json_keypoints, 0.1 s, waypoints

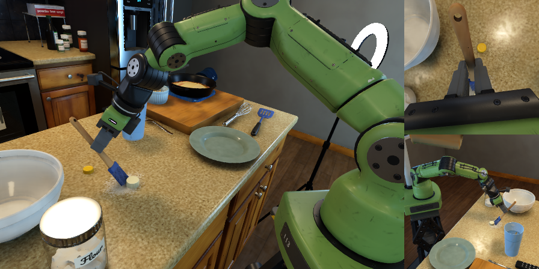R 486 -320 114, 49 -13 -86, -26 -97 0, 15. Camera 380 218 443, -23 -85 -47, -97 19 13
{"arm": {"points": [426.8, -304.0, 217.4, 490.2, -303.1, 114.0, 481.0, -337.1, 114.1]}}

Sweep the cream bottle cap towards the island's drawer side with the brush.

{"arm": {"points": [379.9, -291.6, 212.3, 442.2, -298.0, 109.4, 437.0, -317.3, 109.4]}}
